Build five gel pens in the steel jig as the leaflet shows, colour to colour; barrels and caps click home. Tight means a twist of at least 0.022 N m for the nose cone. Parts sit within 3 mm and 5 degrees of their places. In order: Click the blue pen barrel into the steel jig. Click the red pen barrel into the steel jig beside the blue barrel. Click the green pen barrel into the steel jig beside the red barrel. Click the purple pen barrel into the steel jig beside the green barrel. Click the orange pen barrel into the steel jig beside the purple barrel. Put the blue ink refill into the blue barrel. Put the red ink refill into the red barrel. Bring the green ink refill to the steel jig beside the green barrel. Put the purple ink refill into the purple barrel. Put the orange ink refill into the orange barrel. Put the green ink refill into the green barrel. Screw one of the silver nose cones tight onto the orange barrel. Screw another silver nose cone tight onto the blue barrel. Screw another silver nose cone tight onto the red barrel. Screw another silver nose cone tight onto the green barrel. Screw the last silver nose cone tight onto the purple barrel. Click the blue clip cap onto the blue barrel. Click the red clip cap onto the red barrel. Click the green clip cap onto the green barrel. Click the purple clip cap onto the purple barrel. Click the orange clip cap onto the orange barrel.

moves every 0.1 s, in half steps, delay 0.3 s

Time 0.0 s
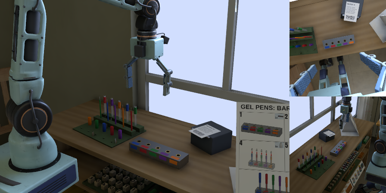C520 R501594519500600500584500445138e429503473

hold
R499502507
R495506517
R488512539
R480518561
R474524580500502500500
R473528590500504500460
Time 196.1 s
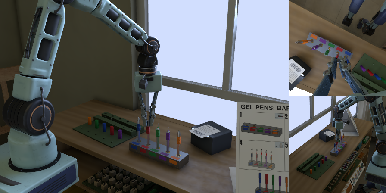C520 R501627532500600500400500497009e440509493

R500500500500612500500
R500500500500584500500e486504517
R500500500500554500500e471510542
R499500501500538500500e459516561
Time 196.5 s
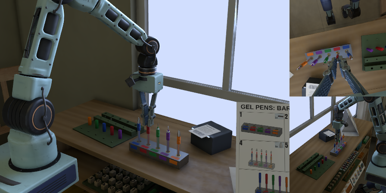C520 R501627532500600500424500565009e438509495

R499500501499522499500
R500500500499508499500e486506517
hold
hold
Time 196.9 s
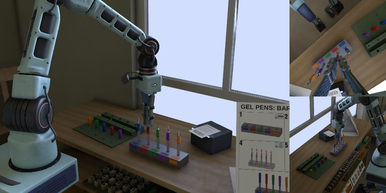C520 R501627532500600500455500589009e433511503

R500500500500500500510
R500500500500500500509
hold
hold
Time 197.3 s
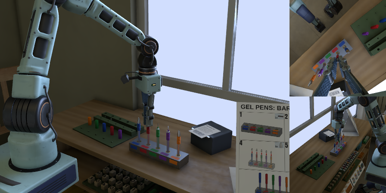C520 R501627532500600500456500590010e431512505

R500500500500496500500
R500500500500478500500e496502507
R500500500500454500500
R500500500500422500500
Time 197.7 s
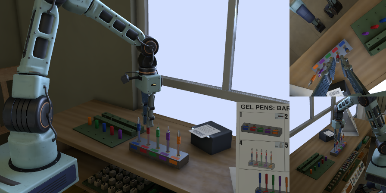C520 R501627532500600500456500590019e431512505

R501500499500398500500
R503500500500386500500
R501500501500384500500
R501498501500384500500
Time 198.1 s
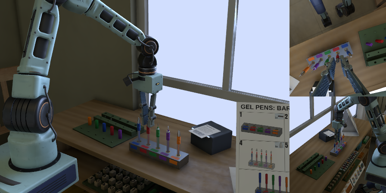C520 R501627532500600500422500562019e432511504

R500498500500384500500
R500500500500384500500
R500500500500384500500
R500500500500384500500
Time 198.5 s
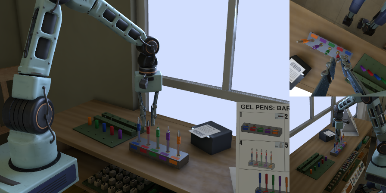C520 R502627532500600500402500481019e435510499

R500500500500382500500
R500500500500382500500
R500500500500384500500
R499500501500384500500
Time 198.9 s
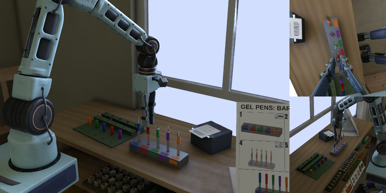C520 R501627532500600500451500413019e438509495

R500500500500384500500
R500500500499384501500
R500500500497384500500
R500500500500384500500
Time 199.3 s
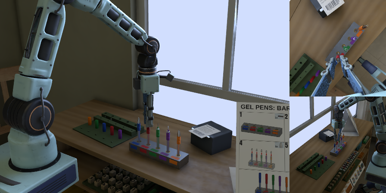C520 R501627532500600500536500407019e440508492

R500500500500384500500
R500500500500384500500
R500500500500382500500
R500500500500384500500
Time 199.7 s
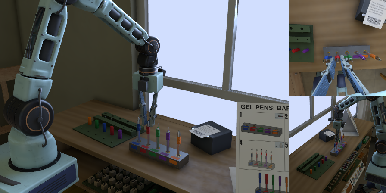C520 R501627532500600500595500468019e442508490

R500500500500384500500
R500500500500384500500
R500500500500384500500
R500500500500384500500
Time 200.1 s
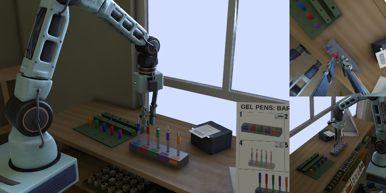C520 R501627532500600500585500552019e444508487

R500500500500384500500
R501500499500384500500
R500500500500388500500
R500500500500416500500
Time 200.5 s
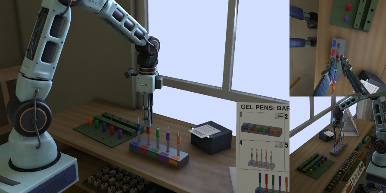C520 R501627532500600500515500599019e446508485

R500500500500446500500
R500500500500462500500e519504477
R500500500500474500500e527506468
R501500499500488500500
